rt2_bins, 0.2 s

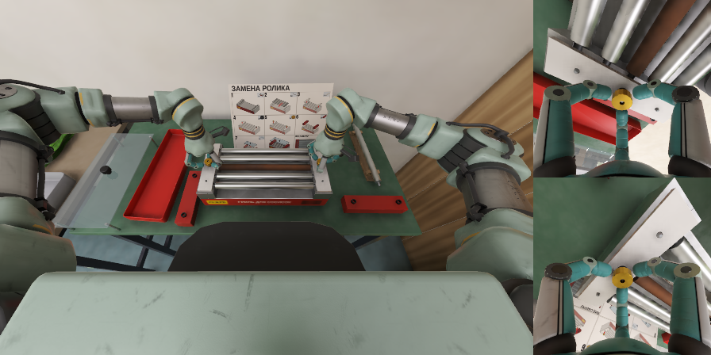R 491 -199 135, 0 0 -100, -18 98 0, 33, tips 0 -25 132, 22 12 132, -21 12 132. L 493 212 135, 1 0 -100, -50 -86 -1, 33, tips 0 25 132, 21 -13 133, -21 -13 133. Base. Head 0 57. Camera 97 0 660, 54 0 -84, 0 -100 0

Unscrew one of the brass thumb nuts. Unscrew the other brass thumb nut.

0 128 129 128 129 128 37 200 128 130 128 127 127 128 130 127 128 128 128 127 128 128 35 200 128 126 129 126 130 128 129 130 128 128 128 128 128 128
